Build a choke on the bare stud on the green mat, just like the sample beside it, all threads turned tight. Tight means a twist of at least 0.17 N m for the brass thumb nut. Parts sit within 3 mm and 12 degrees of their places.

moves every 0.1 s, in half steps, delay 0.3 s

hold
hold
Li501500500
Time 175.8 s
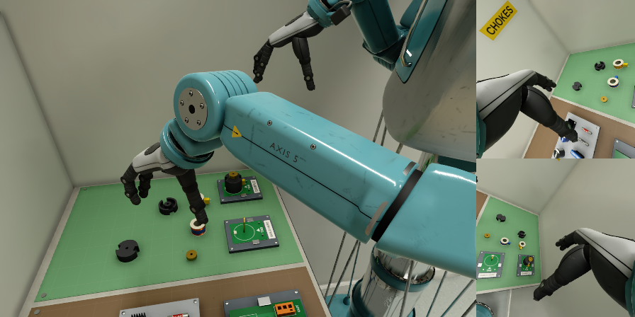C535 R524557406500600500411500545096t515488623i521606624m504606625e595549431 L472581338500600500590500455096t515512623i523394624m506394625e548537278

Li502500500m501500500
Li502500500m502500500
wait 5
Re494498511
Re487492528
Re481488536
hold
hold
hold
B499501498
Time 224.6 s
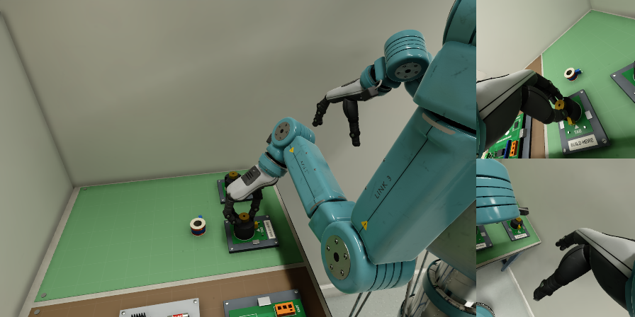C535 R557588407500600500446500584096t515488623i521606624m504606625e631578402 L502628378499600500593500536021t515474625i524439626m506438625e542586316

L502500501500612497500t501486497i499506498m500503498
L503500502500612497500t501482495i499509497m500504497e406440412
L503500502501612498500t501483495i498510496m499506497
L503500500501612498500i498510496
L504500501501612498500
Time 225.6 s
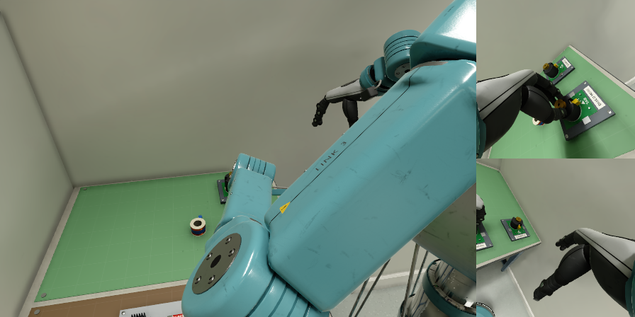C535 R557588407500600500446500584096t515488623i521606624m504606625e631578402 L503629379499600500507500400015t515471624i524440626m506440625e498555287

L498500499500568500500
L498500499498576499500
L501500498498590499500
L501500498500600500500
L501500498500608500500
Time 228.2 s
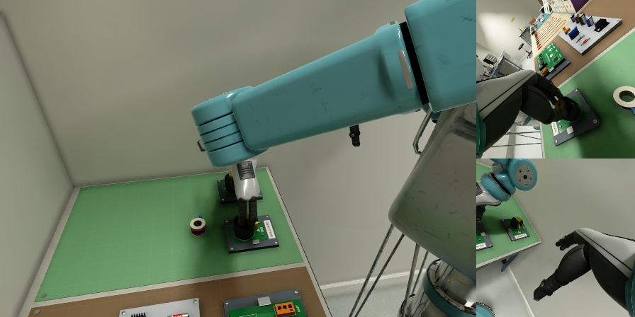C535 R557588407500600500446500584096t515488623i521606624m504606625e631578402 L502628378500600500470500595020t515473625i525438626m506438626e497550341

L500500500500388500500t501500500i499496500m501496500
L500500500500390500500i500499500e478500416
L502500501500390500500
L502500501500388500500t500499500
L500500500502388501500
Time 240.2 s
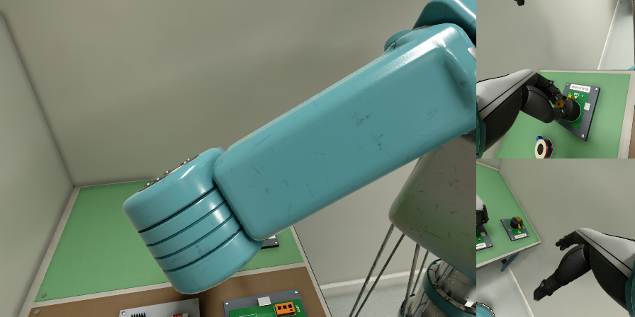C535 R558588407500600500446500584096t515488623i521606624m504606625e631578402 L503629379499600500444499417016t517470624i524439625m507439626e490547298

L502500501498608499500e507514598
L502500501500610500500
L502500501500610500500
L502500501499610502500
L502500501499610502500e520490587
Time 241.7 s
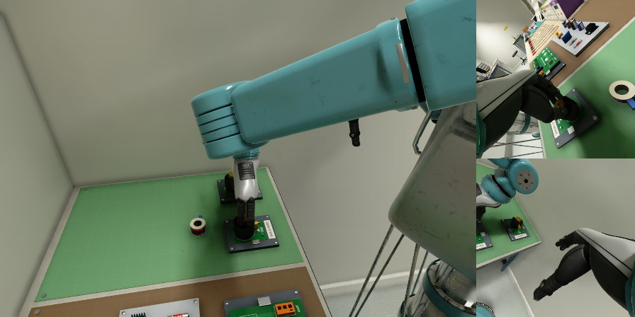C535 R557588407500600500446500584096t515488623i521606624m504606625e631579402 L502629379500600500486500599016t516470624i524439625m507439626e497548343

L502498501500496500500t500499500i500499500m500499500
L502498501500486500500t500501500i500499500m500499500
L500498500500470500500t500501500i500498500m500498500
L501500498500440500500t500502500i500498500m500498500
L500500500500412500500t500504500i500494500m500494500
L500500500500396500500t499503500i500495500m500496500
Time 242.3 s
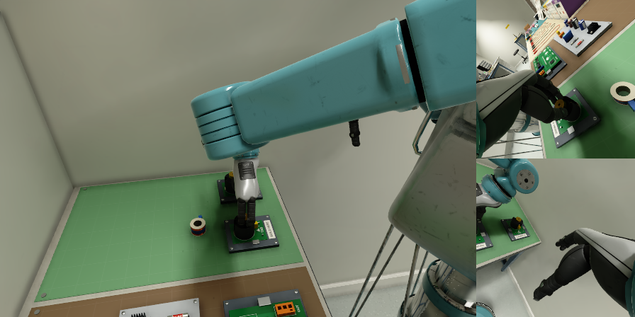C535 R557588407500600500446500584096t515488623i521606624m504606625e631579402 L503628379500600500479500598020t516472625i524438626m507437626e497548342

L500500500500394500500t499501500
L500500500500394500500e478500433
L500500500500394500500
L500500500500394500500
L500500500500394500500
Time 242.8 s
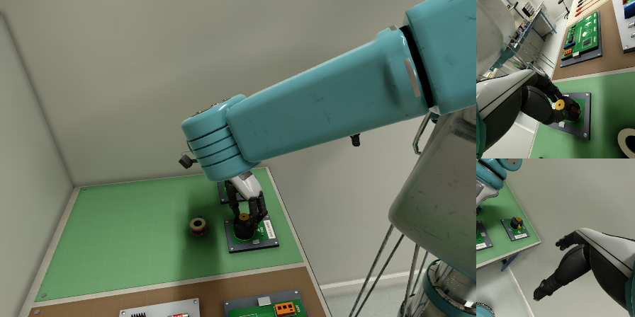C535 R557588407500600500446500584096t515488623i521606624m504606625e631579402 L503628379500600500418500558028t516475625i524432626m507432626e495551334

L498500499503394500500
L500500500503394500500e488478406
L500500500500398500500
L500500500500404500500
L501500498502414501500
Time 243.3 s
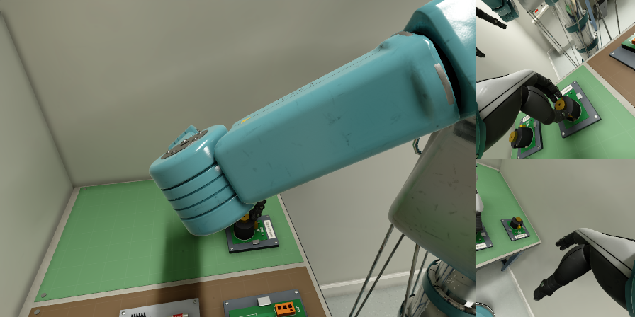C535 R557588407500600500446500584096t515488623i521606624m504606625e631578402 L503628379500600499406500465028t515475625i524432626m507432626e490550311

L504500498503426500500e504492458
L504500501501432498500e517516460
L505500504501432498500e538544456
L502500501500424500500e554562455
L498500499500416500500
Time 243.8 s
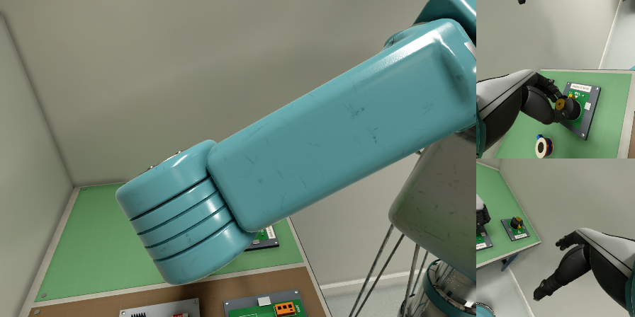C535 R557588407500600500446500584096t515488623i521606624m504606625e631579402 L502628379500600500468500405028t515475625i524432626m507432626e490546293

L496500499499408502500
L494500501500398503500
L494500501500392503500
L498500499499390502500
L500500500499390502500
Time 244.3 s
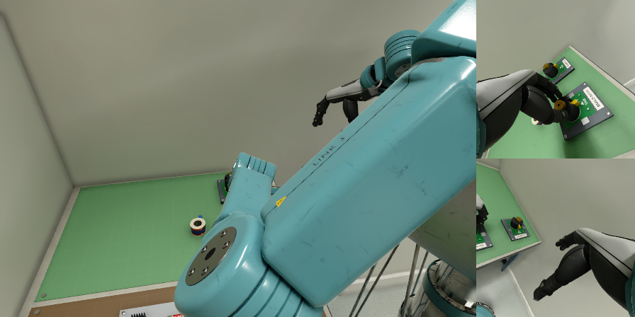C535 R557588407500600500446500584096t515488623i521606624m504606625e631578402 L503628379501600500540499408028t515475625i524432626m507432626e507564286

L500502500499392502500
L502502501499392502500e582548597
L504502501498398499500
L505498504498432499500
hold
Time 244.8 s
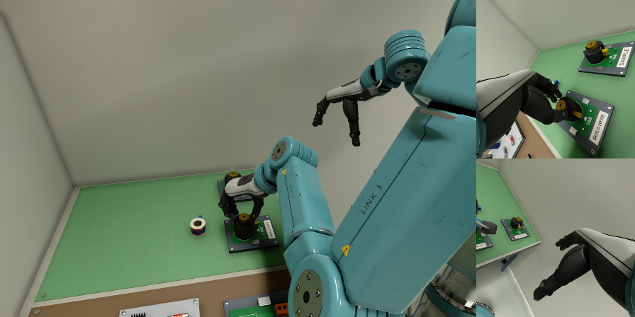C535 R557588407500600500446500584096t515488623i521606624m504606625e631578402 L502628378500600501599500483028t515475625i524432626m507432626e533583302

hold
hold
hold
hold
L502502501
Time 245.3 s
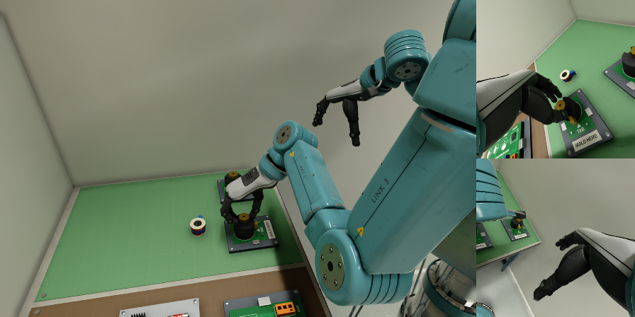C535 R557588407500600500446500584096t515488623i521606624m504606625e631578402 L502628378500600500597500523028t515475625i524432626m507432626e538585311

L502502501
hold
hold
L500500500500502500500t500493500i500506500m499507500
L500502500500506500500
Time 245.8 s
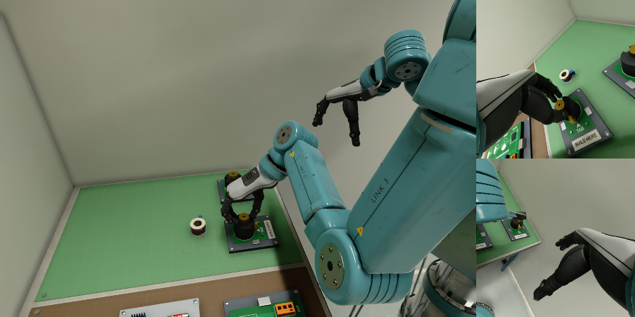C535 R557588407500600500446500584096t515488623i521606624m504606625e631578402 L502628379500600500597500522028t515475625i524432626m507432626e538585312

L500502500500512500500t500493499i500506499m500507499
L500502500500520500500t500499499i500506500m500502499
L497502500500552500500i500505500
L499500502500586500500t500492498i499502499m500504498e437472418
L500500500500604500500t500485496i499503498m500507497
L500500500500608500500t501480495i498505498m500508497
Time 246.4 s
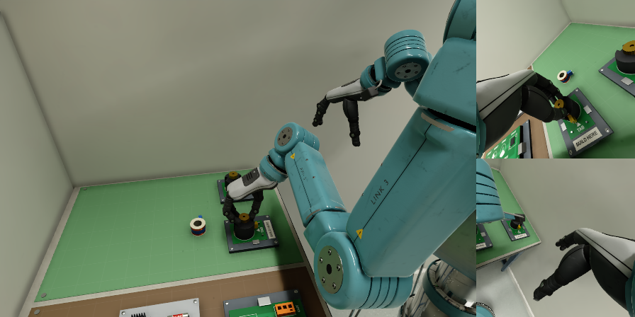C535 R558588407500600500446500584096t515488623i521606624m504606625e631578402 L503629379500600500599500514018t516471625i524438626m506437626e537585309

L500500500500610500500i499506498e398424429
L498500499501610498500
L499500502501608498500t500483495m499509497
L499500502501606498500
L499500502501592498500
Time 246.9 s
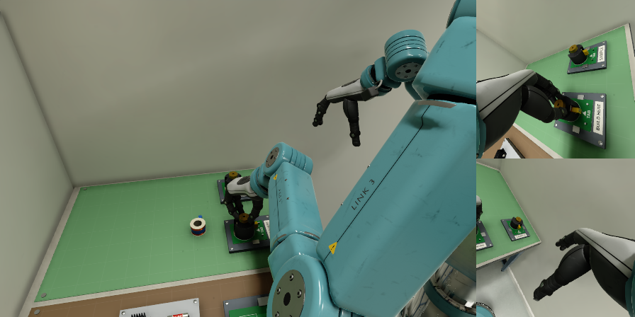C535 R558588407500600500446500584096t515488623i521606624m504606625e631578402 L503629379499600499573500432016t516470625i524439625m507438625e517573289

L497500500501578498500
L497500500501570498500
L497500500501568498500
L496500502500568500500
L496500502500568500500
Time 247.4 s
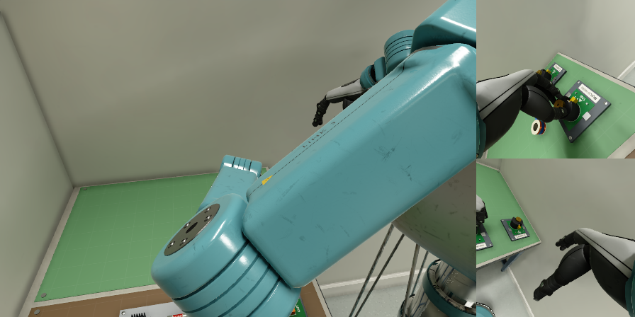C535 R557588407500600500446500584096t515488623i521606624m504606625e631578402 L503629379499600499494499400016t516470625i524439625m506438626e495552289

L498500503498580499500
L498500503500596497500
L500500503501606498500t498484495
L500500503501610498500e505514596
L500500503500610500500
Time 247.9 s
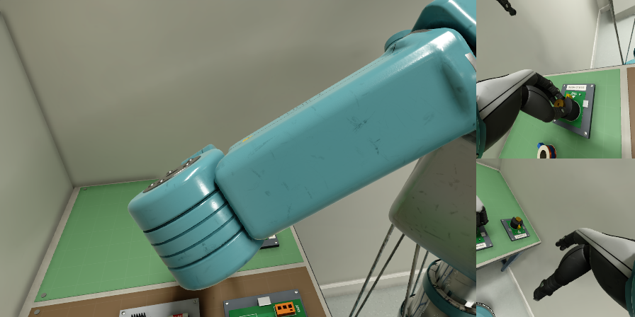C535 R558588407500600500446500584096t515488623i521606624m504606625e631578402 L503629378499600499436499423016t517469625i524439625m506438626e490548299

L500500503500610500500
L502500504500610500500
L502500504499610502500e519490592
L503500502499608502500
L503498502497608500500
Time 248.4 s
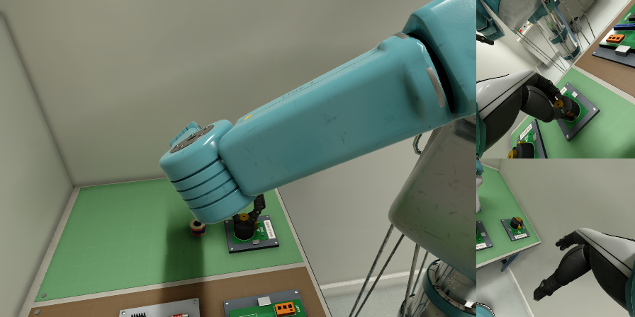C535 R557588407500600500446500584096t515488623i521606624m504606625e631578402 L502629378500600501402500519016t516469625i524439625m506438626e493552327

L503498502497610500500
L502500501499610502500e511488538
L503500500500578500500
L503498500498536499500
hold
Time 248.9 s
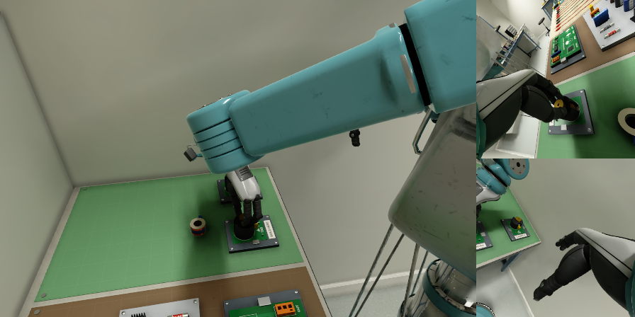C535 R557588407500600500446500584096t515488623i521606624m504606625e631578402 L502629379500600500461500592016t516470625i524439625m506438626e497549341

L503500500499502502500
hold
Lt498485495m500507497
L503498500t499493498i499502499m500503499
L503496500500498500500t500501500i500499500m500499500
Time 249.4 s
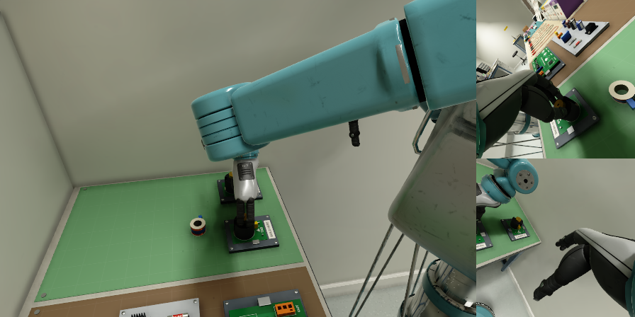C535 R557588407500600500446500584096t515488623i521606624m504606625e631578402 L502629379500600500486500599016t516470625i524439625m506438626e497549343

L503496500500490500500
L503498500500478500500t500501500i500498500m500498500
L502498501500448500500t500501500i500497500m500498500
L502500501500414500500t500503500i500496500m500496500
L500500500500394500500t499503499i500496500m500495499
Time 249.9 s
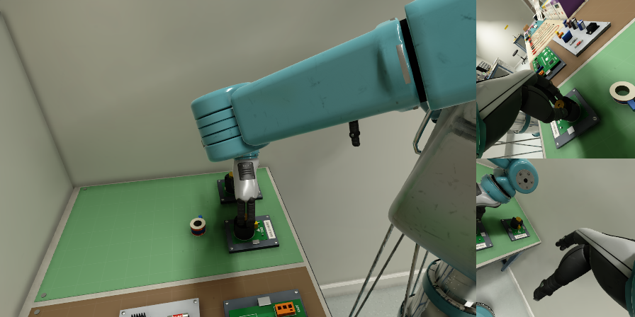C535 R557588407500600500446500584096t515488623i521606624m504606625e631578402 L502629378500600500481500598020t516473625i524438625m506437626e497549342

L500500500500390500500t499502499i500497500
L500500500500390500500t499500500m500498500e476502435
L500500500500388500500
L499498502500388500500
L500500500501390498500
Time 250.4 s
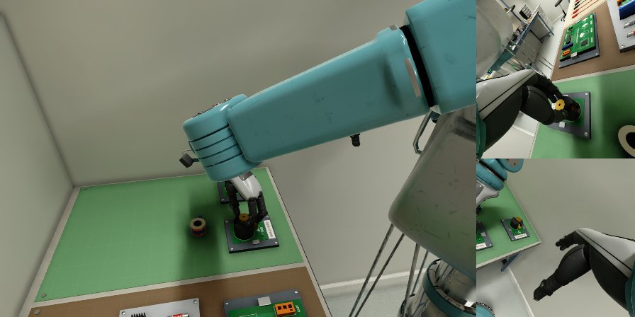C535 R557588407500600500446500584096t515488623i521606624m504606625e631578402 L503629379500600500420500560027t516475624i524433625m506432625e495551334

L500500500503390500500e486488399
L500500500502390501500
L502498501500398500500
L502500501501412498500
L500500500503422500500
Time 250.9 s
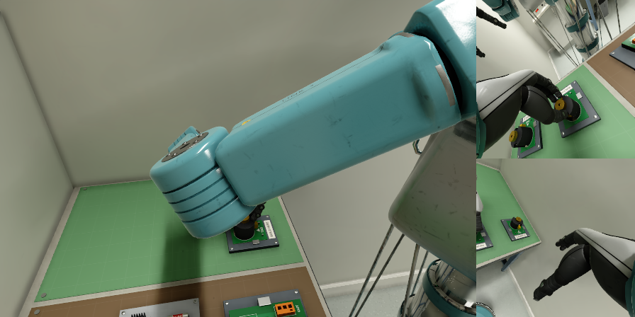C535 R557588407500600500446500584096t515488623i521606624m504606625e631578402 L502628379499600500411499455028t515475625i524433625m506431626e490549306

L501500498502426501500
L506500499500430500500e514508461
L504500501501432498500
L502500501501428498500
L499500502500420500500
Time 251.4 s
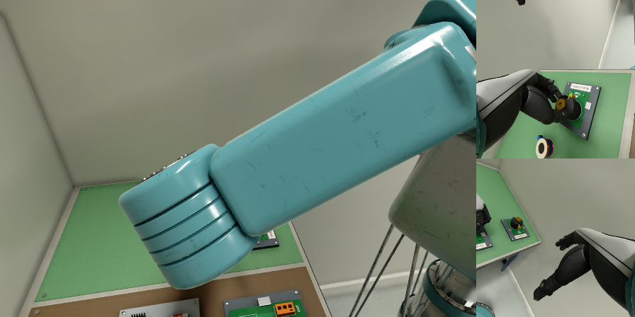C535 R557588407500600500446500584096t515488623i521606624m504606625e631578402 L502628379499600499461499408028t515475625i524433625m506431626e489545295

L497500500500410500500
L496500502500400503500
L494500501500392503500
L496500499499388502500
L498500499499386502500
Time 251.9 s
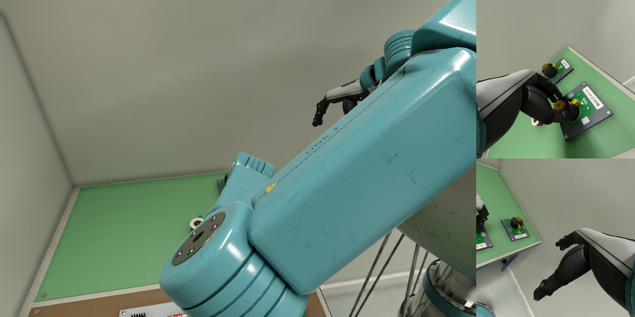C535 R557588407500600500446500584096t515488623i521606624m504606625e631578402 L503628379501600500529499404028t515475625i524433625m506431626e500557287

L501502498499386502500
L503502500499388502500
L503500502497388500500
L503500502497396500500e562522607
L505500504497434500500
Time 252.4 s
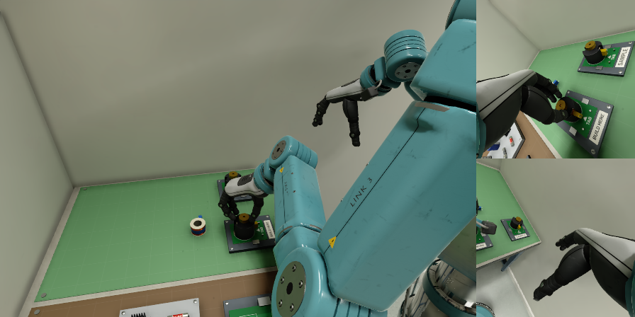C535 R557588407500600500446500584096t515488623i521606624m504606625e631578402 L502628379500600501596500473028t515475625i524433625m506431626e524579297

hold
L502500501500496500500
hold
hold
L502500501500504500500t500495500i500502501m500503500
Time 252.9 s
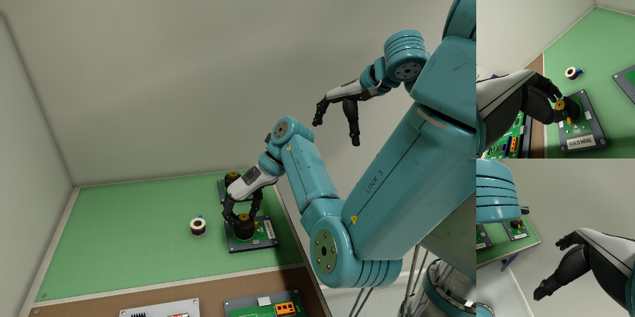C535 R557588407500600500446500584096t515488623i521606624m504606625e631578402 L502628378500600500591500542028t515475625i524433625m506431626e538585317

L500502500500508500500t500493500i500504501m500506500
L500502500500512500500i500505500
L499500502500522500500t500499499i500507499m500506499
L497500500500554500500t500500499i500507499m500501499
L497502500500590500500i500506500e442480414
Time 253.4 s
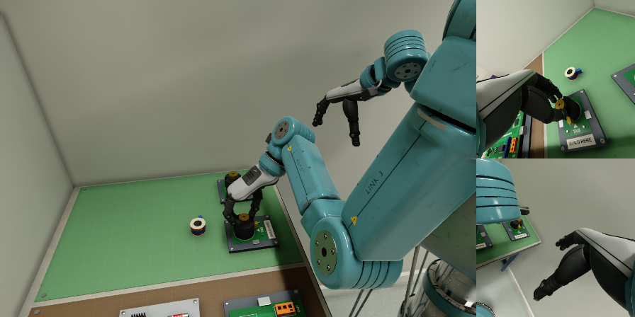C535 R557588407500600500446500584096t515488623i521606624m504606625e631578402 L503628379500600500592500540022t515472625i524434626m506434626e538585316

L498502499500608500500t500489498i499502499m500504499
L501500498498614499500t501479494i498505497m500508497
L501500498498614499500t502472491i498508496m500511496e404430418
L498500499501614498500t501475491
L498500499501612498500i498510497
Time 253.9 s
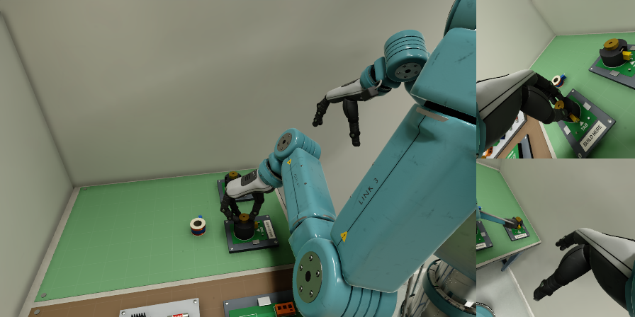C535 R558588407500600500446500584096t515488623i521606624m504606625e631578402 L502629379499600500598501483018t516473625i524441626m506438625e527581301

L500500500501610498500t500476491
L499500502501598498500m499511495
L497500500501586498500
L497500500501578498500
L497500500501572498500e453444542
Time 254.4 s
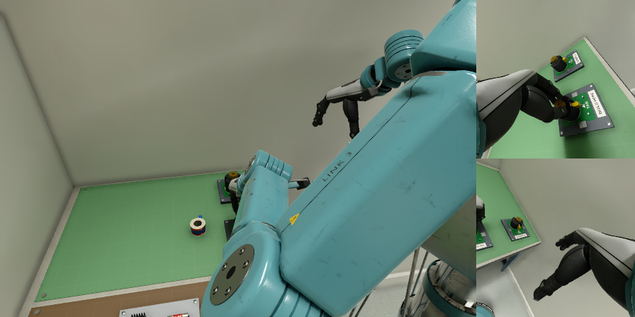C535 R557588406500600500446500584096t515488623i521606624m504606625e631578402 L503629379500600499528500404015t517469624i523440625m506438625e499556287

L496500502500566500500
L496500502500564500500t499477491
L496500502500572500500
L496500502500584500500
L498500503501594498500
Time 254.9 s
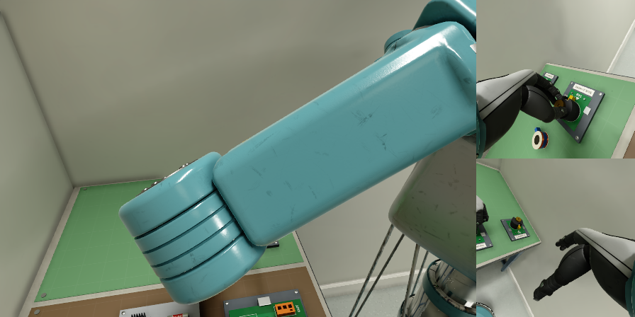C535 R557588407500600500446500584096t515488623i521606624m504606625e631578402 L503629378500600500468500405015t517469624i523440625m506438625e490545294

L499500504501604498500
L499500504500610500500
L499500504500612500500t498478492i499510496e512510607
L499500504500614500500
L502500504499614502500
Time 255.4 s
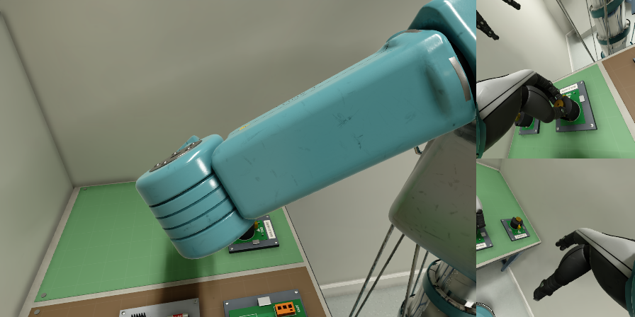C535 R557588406500600500446500584096t515488623i521606624m504606625e631578402 L503629378500600500411500455015t517469624i523439625m506438625e490549308

L502500504499614502500e522492591
L502500504499614502500
L502500504499614502500
L503498502497616500500e516488549
L503500502498602499500
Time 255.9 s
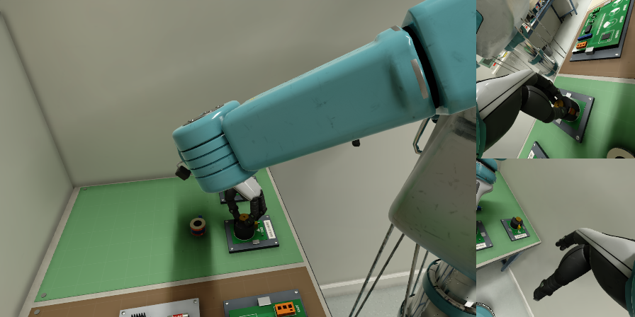C535 R557588407500600500446500584096t515488623i521606624m504606625e631578402 L502629378500600501420500560015t516469624i524440625m506438625e495549336

L502500501498560499500
L503498500500522500500t494478492i498509497
hold
Lt492478492
Lt495485495i499506498m500507497
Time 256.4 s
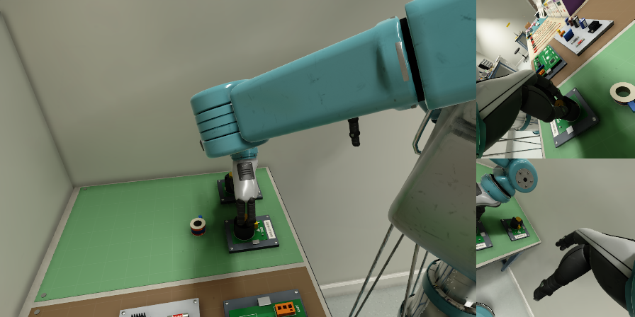C535 R557588407500600500446500584096t515488623i521606624m504606625e631578402 L502629379501600500485500599014t520469624i524440625m505439624e497547343

Lt499497499i500501499m500502499
L503496500499496502500t500501500i500499500m500499500
L503496500499484502500t500501500i500499500m500498500
L502498501500466500500t499501500i500498500m500497500
L502500501500436500500t499501500i500497500m500497500
L502500501500412500500t499503500i500496500m500496500
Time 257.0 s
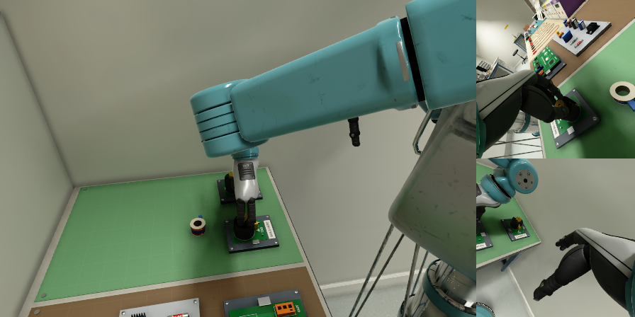C535 R557588407500600500446500584096t515488623i521606624m504606625e631578402 L502629378500600500480500598018t521471625i525438625m505438625e497548343

L500498500500400500500t499503499
L500500500500398500500t499502500i500498500e481502448
L500500500501398498500t497501500i499498500m501499500
L499500502501400498500t497500500
L500500500500400500500t497500500m501499500
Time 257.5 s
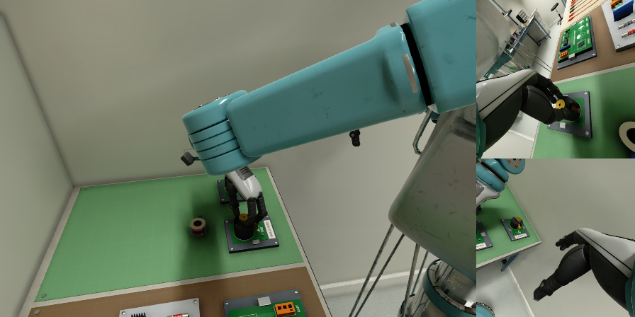C535 R557588407500600500446500584096t515488623i521606624m504606625e631578402 L503628379500600500424500565025t520474624i525434625m505434625e495550337

L500498500500412500500
L500498500501448498500e488492453
L500500500501482498500
hold
hold
